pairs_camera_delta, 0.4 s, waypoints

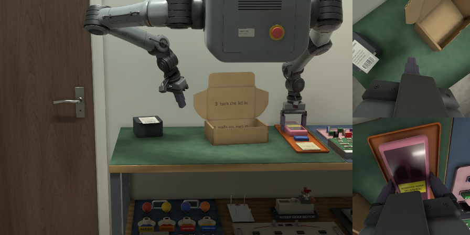R 547 50 2356, 1 97 23, 100 -2 4, 87. L 25 -57 2148, 29 81 51, 72 16 -67, 0. Base. Camera 610, 0 -97 -23

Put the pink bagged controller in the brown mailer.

R: position x=-1 y=-8 z=-3 grip=-6 | L: position x=+0 y=+0 z=+0 grip=+1 | base forward=+0 left=+0 turn_left=+0.0
